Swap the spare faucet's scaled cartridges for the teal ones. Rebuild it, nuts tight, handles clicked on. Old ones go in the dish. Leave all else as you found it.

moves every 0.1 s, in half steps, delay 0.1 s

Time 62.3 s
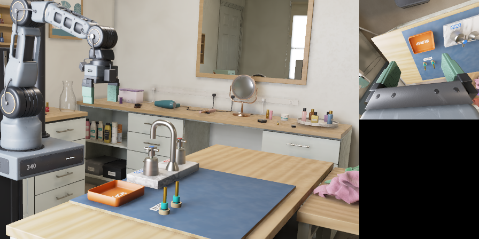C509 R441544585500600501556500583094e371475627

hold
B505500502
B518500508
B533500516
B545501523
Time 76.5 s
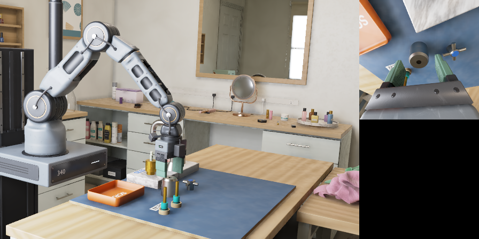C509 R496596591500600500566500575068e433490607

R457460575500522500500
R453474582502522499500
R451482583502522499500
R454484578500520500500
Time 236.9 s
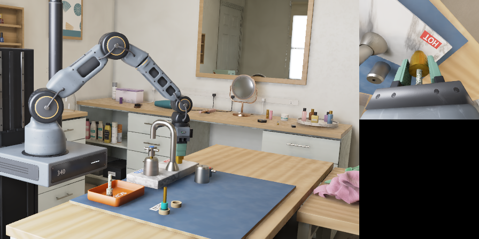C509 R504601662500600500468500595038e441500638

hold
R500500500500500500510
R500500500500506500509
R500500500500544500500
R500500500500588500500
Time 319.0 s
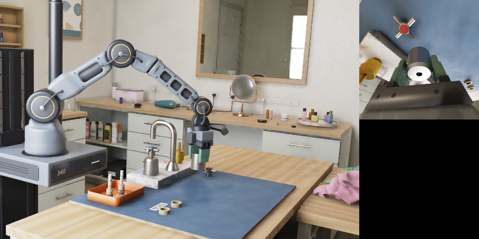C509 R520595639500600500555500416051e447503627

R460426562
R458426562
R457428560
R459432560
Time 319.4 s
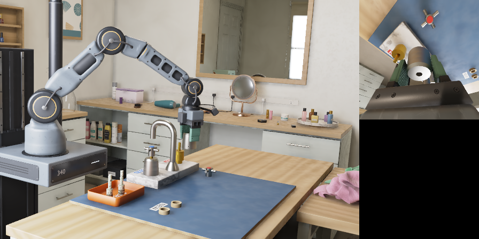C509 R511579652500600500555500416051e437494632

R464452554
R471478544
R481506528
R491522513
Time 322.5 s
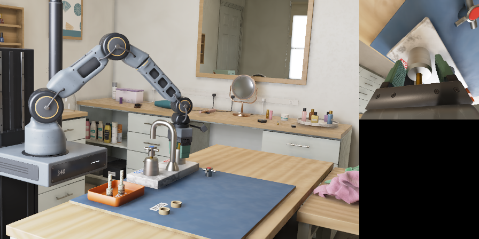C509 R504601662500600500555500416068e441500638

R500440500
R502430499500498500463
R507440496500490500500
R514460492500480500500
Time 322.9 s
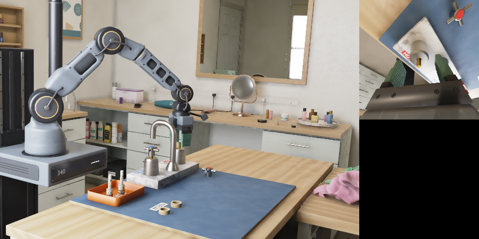C509 R504587662500600500557500418068e437495636

R528480488500470500500
R537494483500466500500
R541502482500464500500
R539506483500464500500
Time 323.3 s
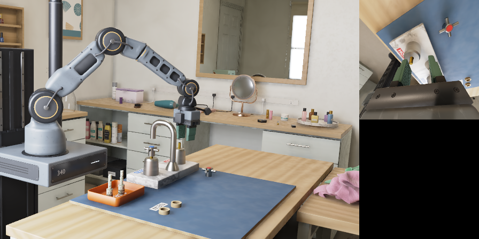C509 R512585659500600500575500434032e440497635

R539506483500464500500
R538508481500466500500
R539508483499466498500
R537510483499464498500
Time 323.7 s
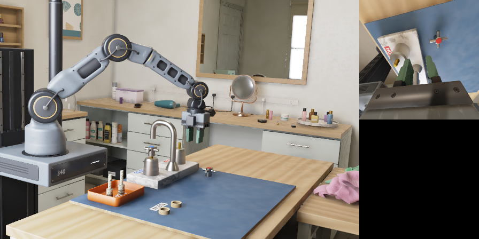C509 R520587655500600500590500457031e446503634

R537514483500464500500
R537518483500466500500
R533522484500466500500
R529528485500464500500
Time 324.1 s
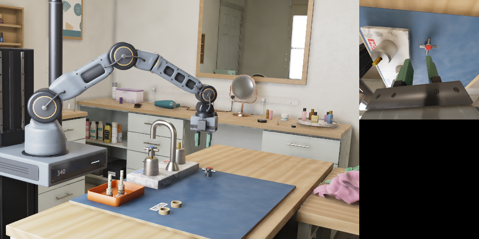C509 R528590652500600501598500482031e451510633

R524534489500464500500
R519538492499464498500
R513538494499466498500
R509540495500466500500
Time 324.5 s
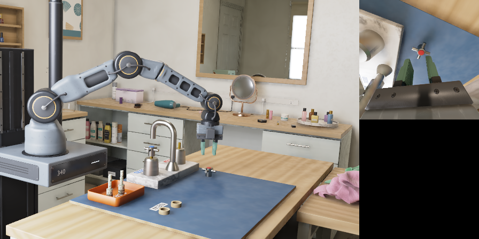C509 R532598650500600500600500509031e456517633

R507538496500468500500
R504532499500474500500
R500518500500484500500
hold
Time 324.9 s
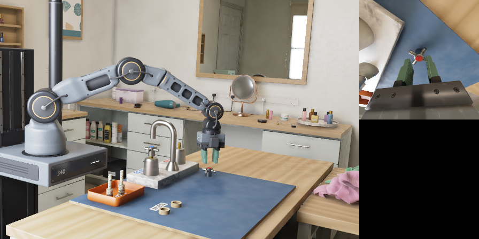C509 R533605649500600500596500528031e458521633

hold
hold
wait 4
R500512500
R499524498
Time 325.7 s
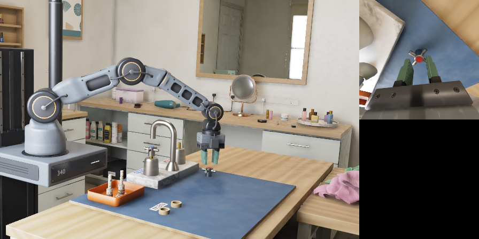C509 R533605649500600500596500528031e458521633

R499530498
R500526500500500500469
R500516500
hold
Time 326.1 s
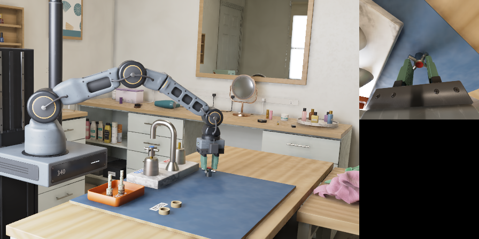C509 R533610649500600500596500528031e459524633

hold
hold
hold
hold
R500492500
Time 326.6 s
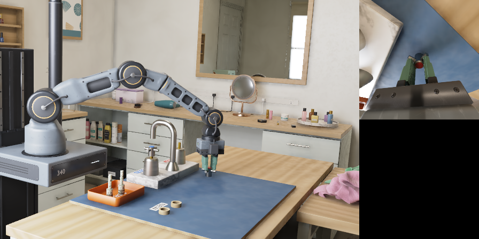C509 R533610649500600500596500528022e459524633

R498472501
R489442505
R474424512
R460420520
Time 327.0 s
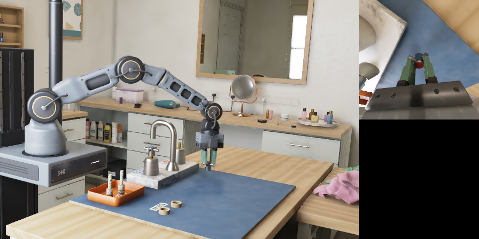C509 R530600650500600501596500528022e455516633

R445422526
R438428529
R436430529
R436432529
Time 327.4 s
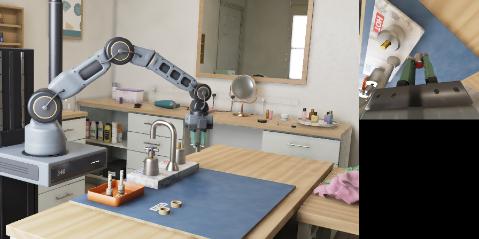C509 R518584656500600500596500528022e444500634

R436436529
R443458525
R456484519
R474510512
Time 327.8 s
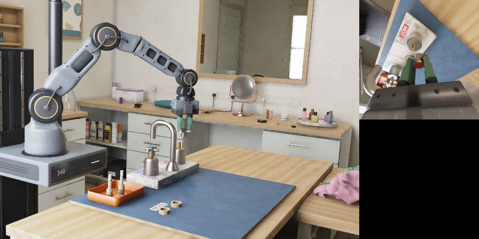C509 R505575661500600500596500528022e433491635

R488524508500500500500
R497520503
hold
hold
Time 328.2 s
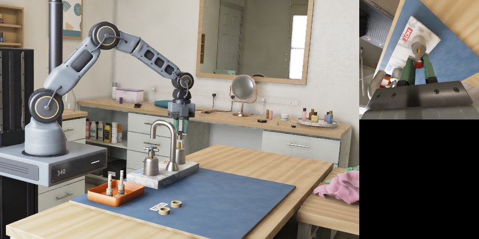C509 R504579662500600500596500528022e433492635

R499498498
R499500498
R500508500
R500516500
R500522500
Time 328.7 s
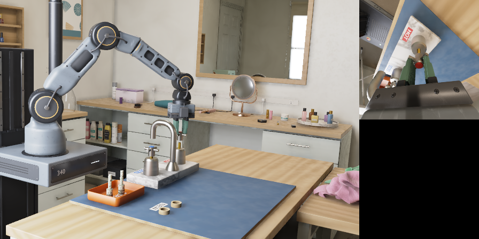C509 R504581662500600500596500528022e434492635

R500522500
R500522500
R500520500
R500512500
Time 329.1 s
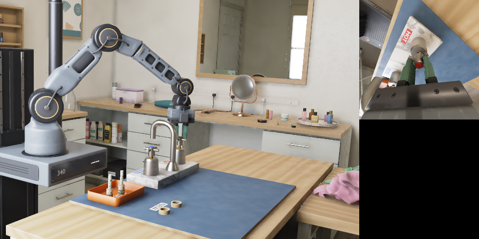C509 R504585662499600500596500528022e436494636

hold
hold
R499514498
R499526498
R499534498
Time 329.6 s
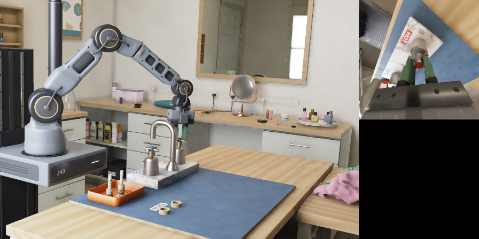C509 R504586662501600501596499528022e436494636

R499540498
R501540498
R501538498
R501530498
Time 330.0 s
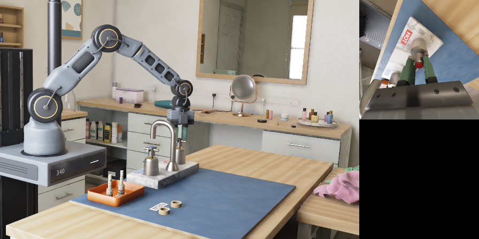C509 R504586662500600500596500528022e436494636

R501520498
R501512498
R501502498
R501498498
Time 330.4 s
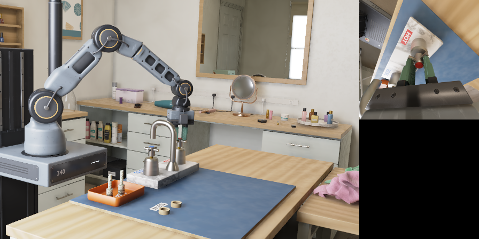C509 R504586662500600500596500528022e436494636

R501496498
hold
hold
R501496498500500500510
R501496498500500500509
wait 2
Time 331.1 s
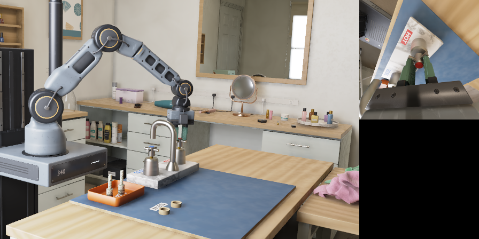C509 R504585662500600500596500528028e436493636

hold
hold
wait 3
R498484501
R496466501500500500540
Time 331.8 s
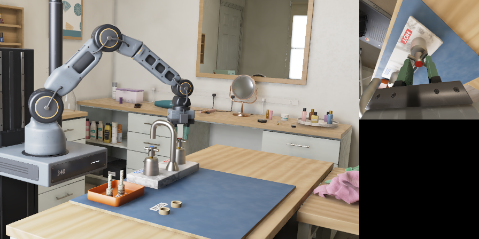C509 R504585662500600500596500528031e435493636

R488444508500500500540
R477426513500500500540
R468416518500500500540
R462416521500500500540
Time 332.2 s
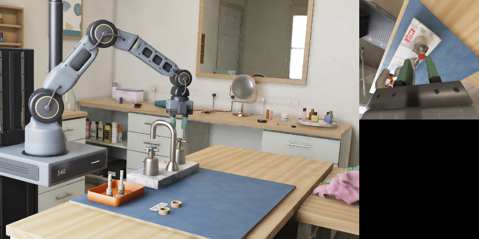C509 R500571664500600500596500528040e427487634

R462418521498500501540
R464424521498500501540
R473442514
R482462509
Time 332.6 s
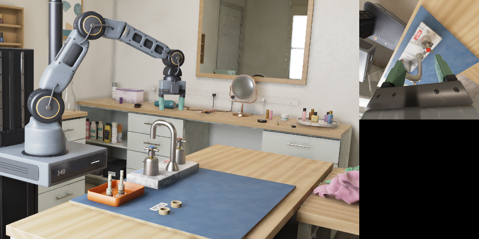C509 R492555669501600500596500528076e418482633

R493482504
R499494502
R500500500
hold
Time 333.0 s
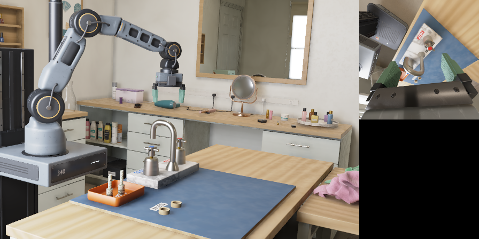C509 R491551669500600500596500528093e417482633

hold
hold
hold
hold
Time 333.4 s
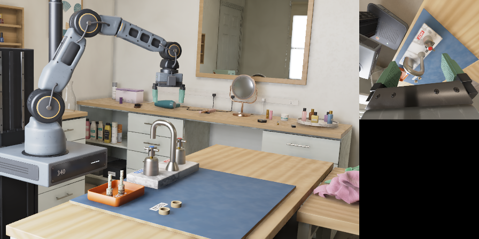C509 R491551669500600500596500528093e417482633

hold
hold
hold
hold
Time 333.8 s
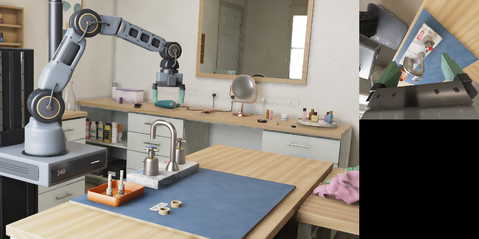C509 R491551669500600500596500528093e417482633

done
